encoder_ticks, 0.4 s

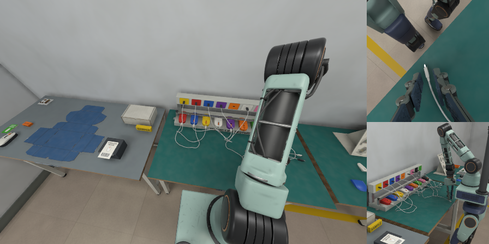R joints 8 45 -33 139 65 25 115, 221 -159 46, -15 10 -98, 55 83 1, 23. Torso joints 437. Base. Camera -3 146 770, 64 9 -76, 14 -99 0
2133,2564,1676,3632,2784,2337,3357,23,437,0,0,2048

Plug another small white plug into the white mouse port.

2175,2569,1696,3643,2817,2316,3309,9,437,0,0,2048
